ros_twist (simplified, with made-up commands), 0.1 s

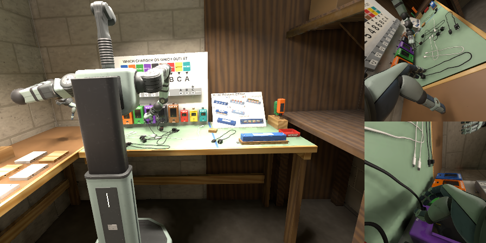R 549 -60 66, 58 2 -82, 0 100 3, 22, tips 15 24 103, 22 59 106, 5 57 105, -9 36 47. L 333 381 174, 0 -1 -100, -43 90 -1, 81, tips 13 10 103, 18 -89 104, 3 -90 105, -11 -90 102. Base. Camera -905 -416 447, 97 6 -25, 4 -100 -5

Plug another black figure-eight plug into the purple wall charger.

right_twist: {linear: {x: 0.000, y: 0.000, z: 0.000}, angular: {x: 0.00, y: 0.00, z: 0.00}}
right_gripper: {position: 0.022}
right_thumb: {thumb_x: -0.006, thumb_y: -0.001, thumb_z: 0.009}
right_index: {index_x: 0.000, index_y: 0.000, index_z: 0.000}
right_middle: {middle_x: 0.000, middle_y: 0.000, middle_z: 0.000}
right_ring: {ring_x: 0.003, ring_y: 0.002, ring_z: 0.027}
left_twist: {linear: {x: 0.000, y: 0.000, z: 0.000}, angular: {x: 0.00, y: 0.00, z: 0.00}}
left_gripper: {position: 0.081}
left_thumb: {thumb_x: 0.000, thumb_y: 0.000, thumb_z: 0.000}
left_index: {index_x: 0.000, index_y: 0.000, index_z: 0.000}
left_middle: {middle_x: 0.000, middle_y: 0.000, middle_z: 0.000}
left_ring: {ring_x: 0.000, ring_y: 0.000, ring_z: 0.000}
cmd_vel: {linear: {x: 0.000, y: 0.000}, angular: {z: 0.00}}
